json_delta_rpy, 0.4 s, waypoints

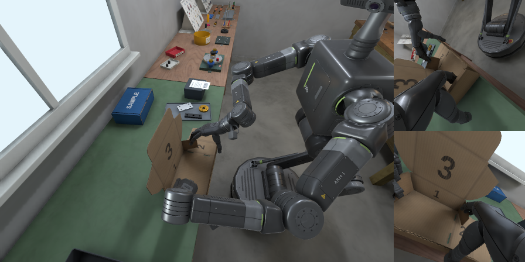R 477 160 866, 13 16 -98, 98 -19 10, 96, tips 15 -17 121, 21 111 121, 5 111 123, -13 112 119, -28 109 99. L 534 395 845, 28 5 -96, 28 95 13, 75, tips 15 -2 125, 23 -92 125, 6 -92 125, -9 -40 64, -21 -39 60. Base. Camera 457 626 1489, 8 -66 -74, -99 -12 0

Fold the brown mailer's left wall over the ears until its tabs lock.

{"right": {"position": {"x": 1.8, "y": 0.5, "z": -5.2}, "rotation": {"roll": 0.4, "pitch": 2.1, "yaw": 0.1}, "thumb": {"thumb_x": 0.1, "thumb_y": -0.9, "thumb_z": 0.0}, "index": {"index_x": 0.0, "index_y": 0.1, "index_z": 0.0}, "middle": {"middle_x": -1.7, "middle_y": 0.9, "middle_z": 0.0}, "ring": {"ring_x": 0.5, "ring_y": -1.0, "ring_z": 0.1}, "little": {"little_x": 0.1, "little_y": 0.1, "little_z": 0.0}}, "left": {"position": {"x": -0.7, "y": 0.3, "z": -13.7}, "rotation": {"roll": 1.2, "pitch": 1.5, "yaw": 0.1}, "grip": 0.77, "thumb": {"thumb_x": -0.3, "thumb_y": 0.7, "thumb_z": -0.1}, "index": {"index_x": 0.0, "index_y": 0.2, "index_z": 0.8}, "middle": {"middle_x": 0.0, "middle_y": 0.2, "middle_z": 0.0}, "ring": {"ring_x": -0.5, "ring_y": -0.7, "ring_z": 7.2}, "little": {"little_x": 0.3, "little_y": 0.0, "little_z": 0.0}}, "base": {"forward": 0.1, "left": 0.1, "turn_left": 0.0}}
